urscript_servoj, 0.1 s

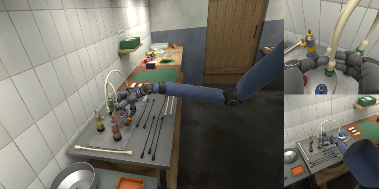R joints 20 21 22 75 -26 -27 100, 999 -674 147, 93 -12 -35, -9 -99 9, 9, tips 0 -17 157, 15 12 158, -15 18 159. Torso joints 937. Base. Camera 882 290 701, -7 -88 -47, -98 14 -12
servoj([0.3459, 0.3642, 0.3833, 1.3160, -0.4545, -0.4689, 1.7405])
rq_move(240)
set_thumb([0.000, -0.017, 0.157])
set_index([0.015, 0.012, 0.158])
set_middle([-0.015, 0.018, 0.159])
set_torso([0.937])
set_base([0.000, 0.000, 0.0000])

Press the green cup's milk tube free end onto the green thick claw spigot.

servoj([0.3477, 0.3651, 0.3879, 1.2996, -0.4670, -0.4504, 1.7420])
rq_move(255)
set_thumb([0.000, 0.000, 0.148])
set_index([0.015, 0.002, 0.153])
set_middle([-0.015, 0.002, 0.152])
set_base([0.000, 0.000, -0.0001])
